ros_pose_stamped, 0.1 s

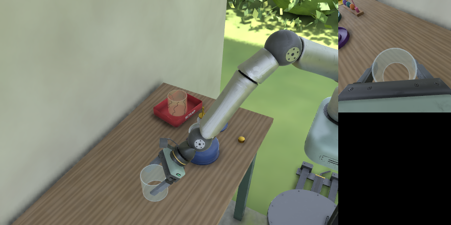R 536 575 101, 52 54 -66, 72 -69 0, 88. Base. Camera 117 1059 940, 43 -63 -65, -85 -53 -5
pose: {position: {x: 0.5358, y: 0.5751, z: 0.1012}, orientation: {x: -0.838, y: -0.357, z: -0.380, w: 0.163}}
gripper: {position: 0.0881}
base: {forward: 0.0000, left: 0.0000, turn_left: 0.000}

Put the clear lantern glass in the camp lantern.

pose: {position: {x: 0.5334, y: 0.5659, z: 0.1122}, orientation: {x: -0.836, y: -0.361, z: -0.379, w: 0.165}}
gripper: {position: 0.0841}
base: {forward: 0.0000, left: 0.0001, turn_left: 0.000}
